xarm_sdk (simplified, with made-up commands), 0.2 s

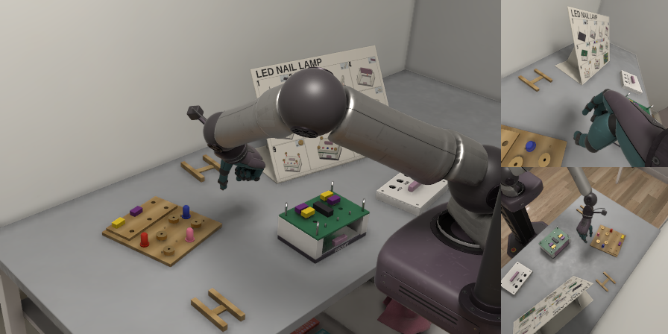R 597 78 121, 31 2 -95, 8 -100 1, 22, tips 15 21 124, 15 73 126, 6 44 74, -10 40 66, -21 39 60. Base. Camera -356 961 891, 62 -61 -49, -69 -73 3
arm.set_servo_cartesian([597.0, 78.3, 121.4, 179.7, -18.2, 4.4])
arm.set_gripper_position(194)
arm.move_thumb(14.9, 21.2, 124.0)
arm.move_index(15.2, 72.7, 125.5)
arm.move_middle(6.5, 43.6, 74.2)
arm.move_ring(-9.8, 40.3, 66.3)
arm.move_little(-21.4, 39.3, 59.5)
base.move(0.0, 0.0, 0.0)

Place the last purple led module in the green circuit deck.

arm.set_servo_cartesian([648.2, 132.5, 113.7, 179.9, -20.2, 7.6])
arm.move_thumb(15.0, 21.7, 124.0)
arm.move_index(15.2, 72.5, 125.5)
arm.move_middle(6.4, 43.7, 74.4)
arm.move_ring(-9.8, 40.3, 66.4)
arm.move_little(-20.9, 39.3, 58.7)
base.move(0.0, -0.1, 0.0)
